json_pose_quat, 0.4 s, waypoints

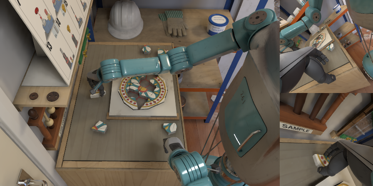R 635 -240 69, 0 0 -100, 63 -78 0, 41, tips 15 17 125, 21 73 125, 4 73 125. L 349 83 88, 0 0 -100, -19 98 0, 50, tips 15 -14 125, 21 -79 126, 4 -79 125. Base. Camera 479 389 842, -3 -62 -79, -100 3 1
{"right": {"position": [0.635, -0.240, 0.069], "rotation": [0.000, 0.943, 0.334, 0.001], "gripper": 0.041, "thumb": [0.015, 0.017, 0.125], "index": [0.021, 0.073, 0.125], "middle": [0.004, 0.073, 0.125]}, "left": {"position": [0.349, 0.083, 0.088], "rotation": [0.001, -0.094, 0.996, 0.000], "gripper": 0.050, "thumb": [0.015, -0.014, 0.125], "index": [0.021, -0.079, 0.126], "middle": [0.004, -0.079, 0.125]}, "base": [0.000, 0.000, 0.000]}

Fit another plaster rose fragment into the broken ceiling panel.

{"right": {"position": [0.568, -0.272, 0.073], "rotation": [-0.003, 0.790, 0.613, -0.001], "gripper": 0.026, "thumb": [0.016, 0.025, 0.124], "index": [0.020, 0.067, 0.124], "middle": [0.004, 0.069, 0.124]}, "left": {"position": [0.349, 0.082, 0.087], "index": [0.021, -0.080, 0.126]}}
